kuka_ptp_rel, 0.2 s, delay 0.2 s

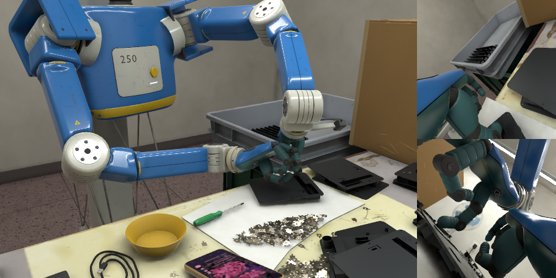R joints 38 17 -68 88 -63 -70 94, 631 50 806, 91 -1 -42, 42 10 90, 0, tips 20 38 103, 18 62 108, 6 34 76. L joints 96 25 -116 63 -59 98 8, 559 150 780, 1 10 -99, 79 -61 -6, 35, tips 15 -9 115, 15 -84 116, 6 -34 76. Torso joints 502. Base. Camera 1022 -606 1155, -67 66 -33, 70 71 0

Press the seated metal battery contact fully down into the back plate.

R: PTP_REL {A1 -0.16, A2 0.20, A3 0.20, A4 -0.01, A5 0.66, A6 0.60, A7 0.23}
L: PTP_REL {A1 -0.02, A2 -0.04, A3 0.00, A4 -0.07, A5 0.00, A6 0.02, A7 -0.02}
L: GRIP(34.6)
